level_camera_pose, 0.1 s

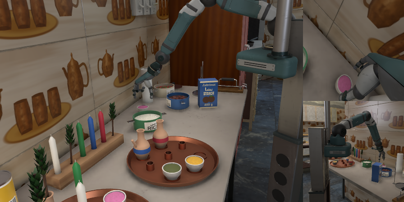R -67 427 1352, 1 100 -1, -96 1 26, 53, tips 15 1 124, 15 93 125, 6 44 74. Base. Camera 529, -2 32 95, 100 5 0
R483607588501600499404501526053t500500500i500500500m500500500 B500500500

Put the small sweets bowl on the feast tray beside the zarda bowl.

R482614593500600500404500529053
